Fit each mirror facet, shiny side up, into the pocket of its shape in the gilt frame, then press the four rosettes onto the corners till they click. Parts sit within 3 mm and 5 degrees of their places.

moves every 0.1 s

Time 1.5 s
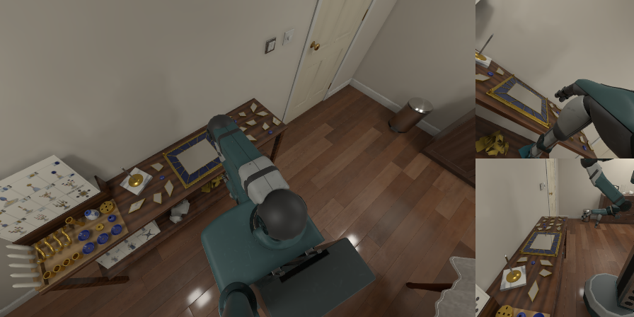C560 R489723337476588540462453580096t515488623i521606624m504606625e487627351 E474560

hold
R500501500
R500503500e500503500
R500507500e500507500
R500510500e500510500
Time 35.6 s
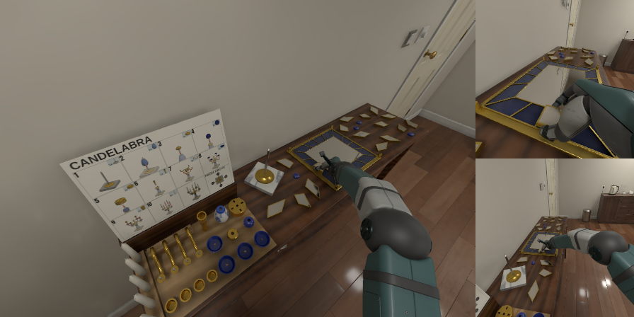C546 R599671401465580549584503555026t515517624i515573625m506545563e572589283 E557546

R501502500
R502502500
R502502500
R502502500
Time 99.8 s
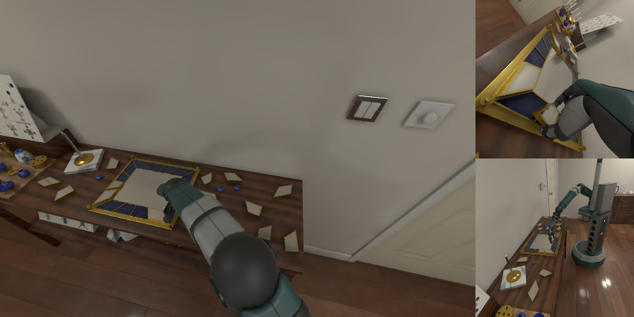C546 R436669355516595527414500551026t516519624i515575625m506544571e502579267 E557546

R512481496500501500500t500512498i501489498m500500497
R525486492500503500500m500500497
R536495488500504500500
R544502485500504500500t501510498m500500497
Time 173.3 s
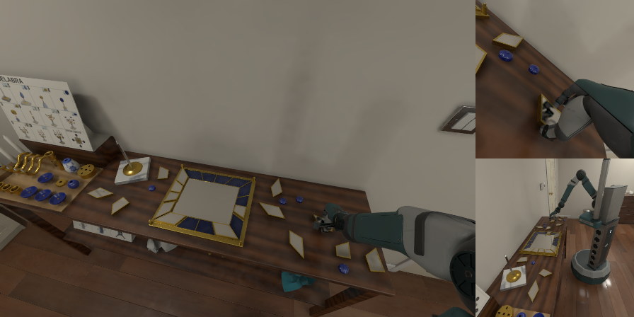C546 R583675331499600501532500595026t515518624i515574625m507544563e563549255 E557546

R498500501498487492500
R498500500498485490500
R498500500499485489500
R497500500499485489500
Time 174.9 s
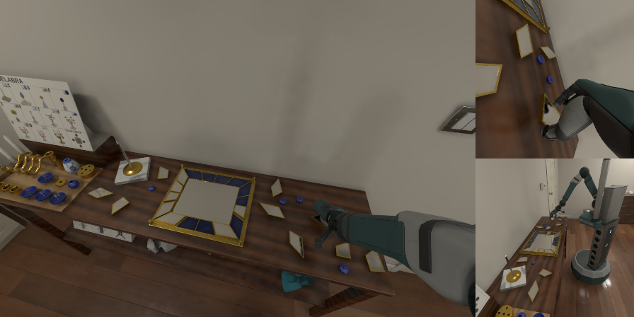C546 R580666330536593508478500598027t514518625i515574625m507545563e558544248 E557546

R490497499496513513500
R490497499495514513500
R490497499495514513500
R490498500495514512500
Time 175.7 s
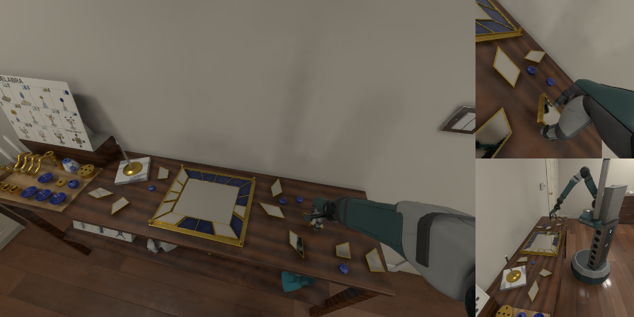C546 R570664329499599486517513598027t514518625i515574625m507545563e557544248 E557546

R490499498494515510500
R490498498494516509500
R490498498494516509500
R490499498494516508500
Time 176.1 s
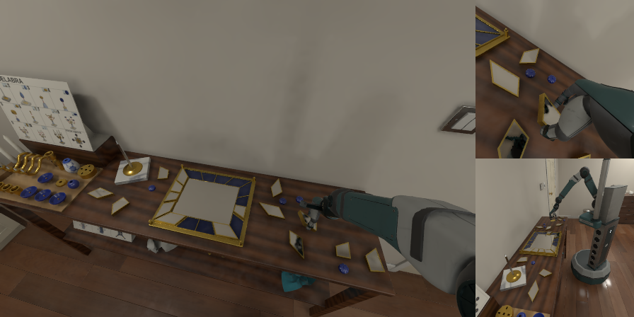C546 R564664328479596479539528588026t514518625i515574625m507545563e556545249 E557546

R489499498494516508500
R489499497493516507500
R489499497493516507500
R489499498493517506500
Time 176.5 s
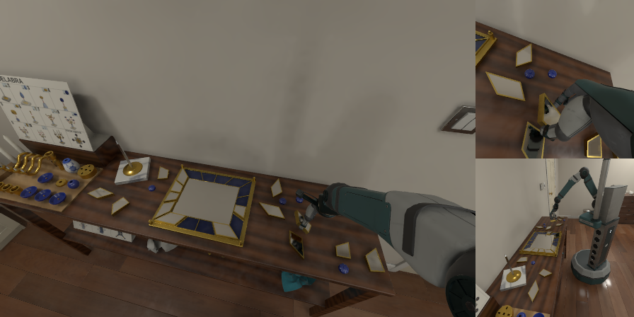C546 R559663326463590477555541573026t514518625i515574625m507545563e555545250 E557546

R489499498493517506500
R489499497493517505500t502511498
R489499497492517504500
R489499497492516504500
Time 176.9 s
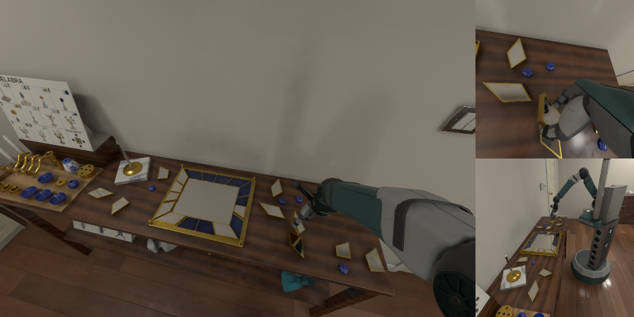C546 R554663325451585479568552551026t515518624i515574625m507545563e554546252 E557546

R488499497492517503500
R488498496492517502500
R488498496492517502500
R487498497492517501500
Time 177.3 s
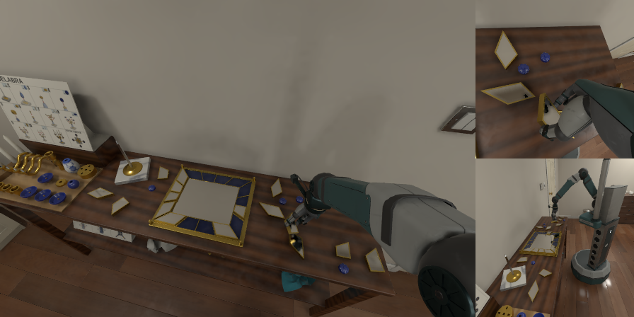C546 R548662324443580483576559526026t515518624i515574625m507545563e552547253 E557546

R487499497491517500500
R487498497491517499500
R487498496492517499500
R486498496492516498500
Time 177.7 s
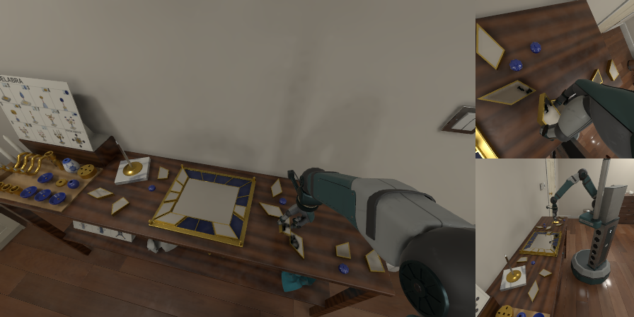C546 R542661323440579489580560498026t515518624i515574625m507545563e549548255 E557546

R486498496491516497500
R487498497491517496500
R487497497491516495500
R486497496491516495500
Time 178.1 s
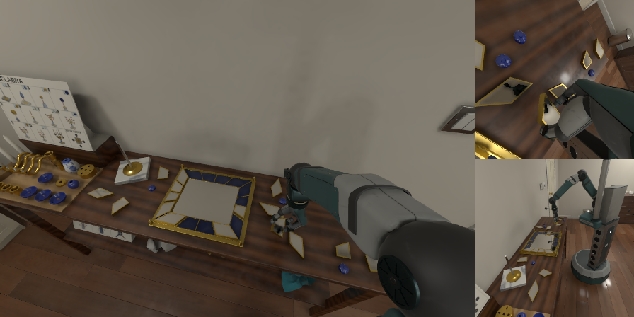C546 R537661322441581493579555473026t515518624i515574625m507545563e546550258 E557546

R485497497492516494500
R485498497492515493500
R486498497492515492500
R486497497492515491500
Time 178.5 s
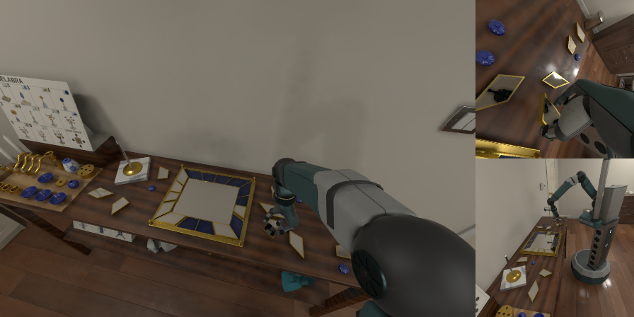C546 R529659320450586496574540446026t515518624i515574625m507545563e542553261 E557546

R486497497492514491500
R485497497493514490500
R485497497493514489500
R485497498494513488500
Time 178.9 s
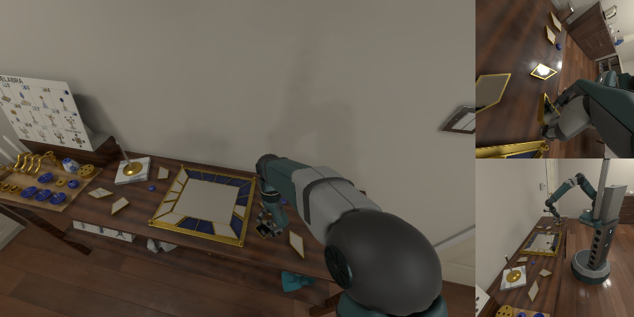C546 R523658319463593496565523428026t515518624i515574625m507545563e537557264 E557546

R486498498494512489500
R492499499496507493500
hold
R501500500500500500500
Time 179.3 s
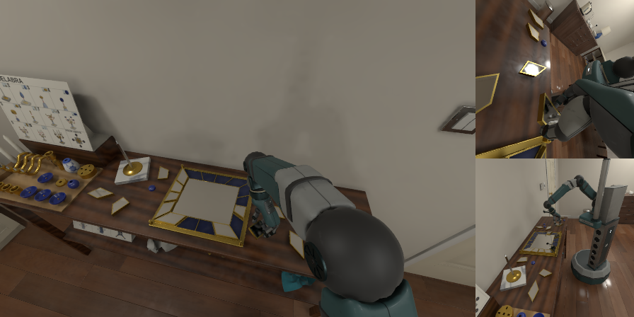C546 R519658318473596494558511420026t515518624i515574625m507545563e533560267 E557546

hold
R500500499500501500500
R496501499499503497500
R493503499498505494500
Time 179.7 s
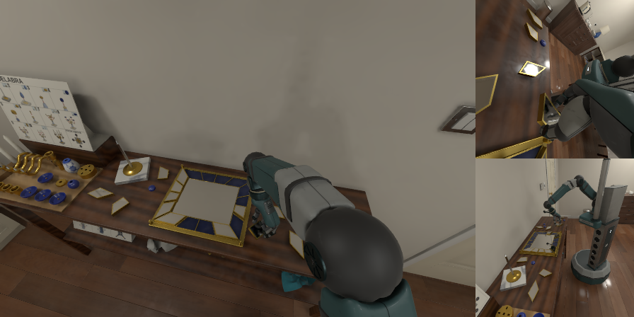C546 R519658318474596494557511419026t515518624i515574625m507545563e532561267 E557546

R494505499498505495500
R497505500499503497500
hold
hold
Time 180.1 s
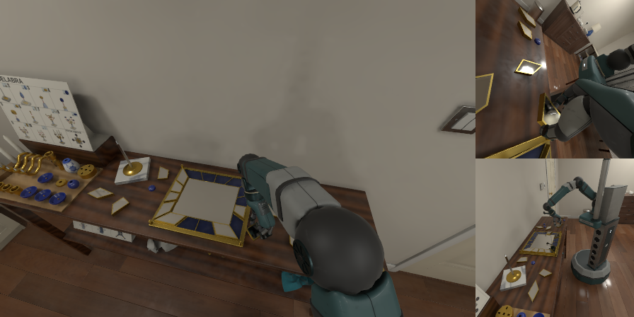C546 R517660318480598493553505416026t515518624i515574625m507545563e531563269 E557546

hold
hold
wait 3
R501500499 B500500498
B500500490
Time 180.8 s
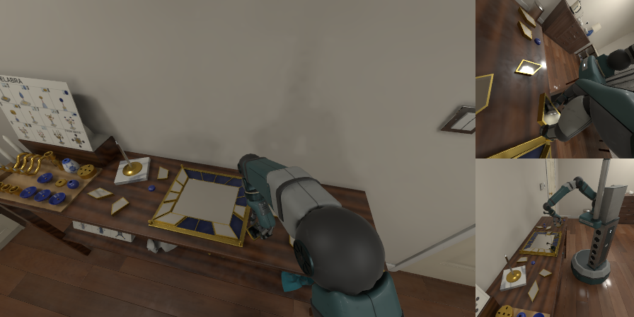C546 R517660318480598493553505416026t515518624i515574625m507545563e531563269 E557546

B500500478
B500500466
B500500455
R502499500t499511498 B500500446
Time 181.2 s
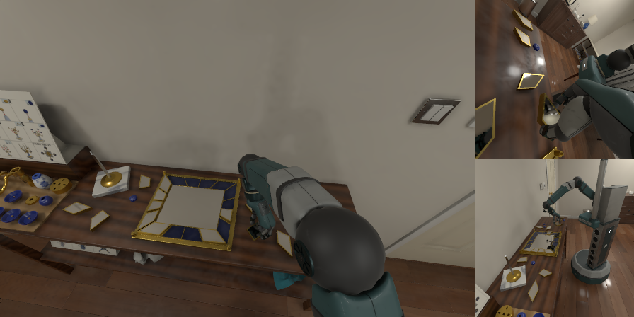C546 R518660318480598493553505416026t515518624i515574625m507545563e531563269 E557546

B500500438
B500500431
B500500425
R501500500 B500500423
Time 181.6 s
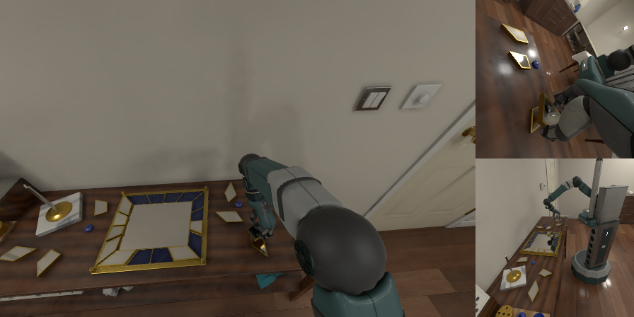C546 R518660318479598493553505416026t514518624i515574625m507545563e531563269 E557546

B500500421
Rt502511499 B500500422
B500500424
B500500427
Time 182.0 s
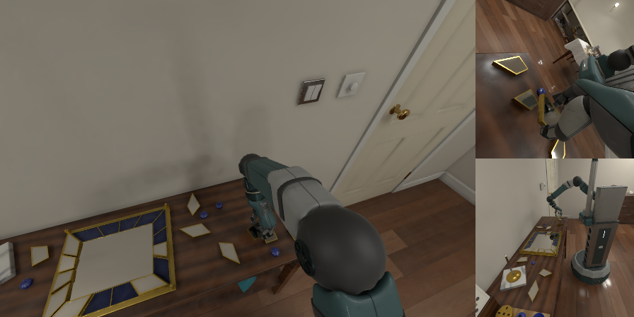C546 R518660318479598493553505415027t514518624i515574625m507545563e531563269 E557546

B500500433
B500500440
B500500449
B500500458
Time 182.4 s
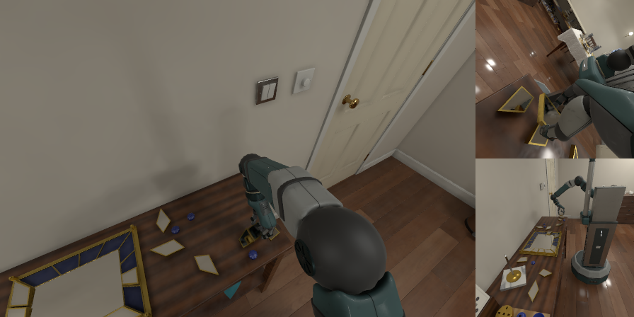C546 R518660318479598493553506416027t515518625i515574625m507545563e530563269 E557546

R499500500 B500500469
R498500500 B500500481
B500500492
R498499499
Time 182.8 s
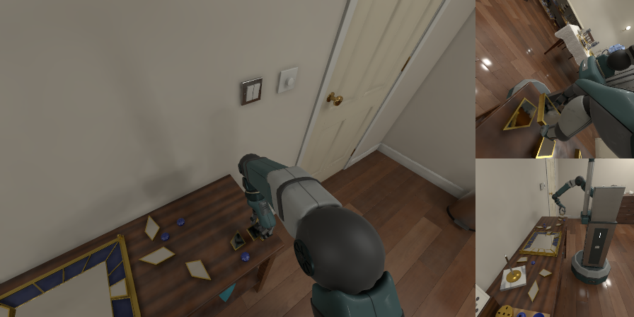C546 R518660318479598493553505416027t515518625i515574625m507545563e531563269 E557546

hold
hold
hold
B498500500
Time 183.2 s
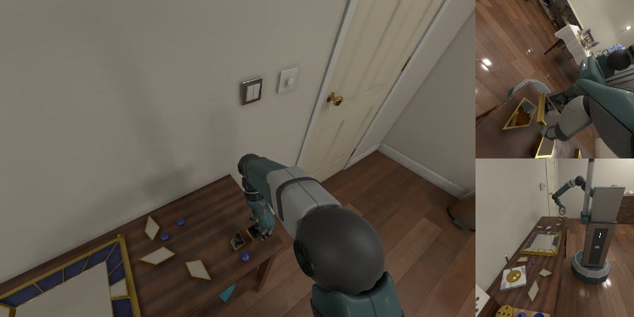C546 R517660318479598493553505416027t515518625i515574625m507545563e531563269 E557546

B493500500
B486500500
B478500500
B470500500
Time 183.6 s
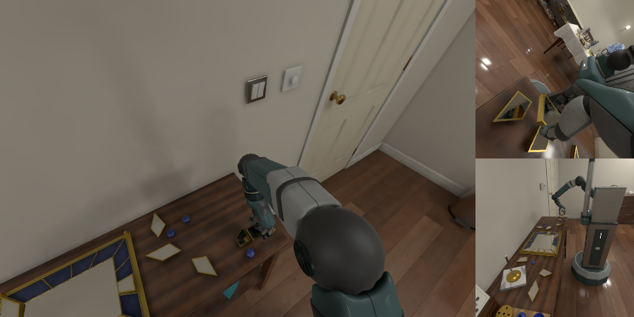C546 R517660318479598493553505416027t515518625i515574625m507545563e532563270 E557546

B463500500
B456500499
B451500499
B445500500
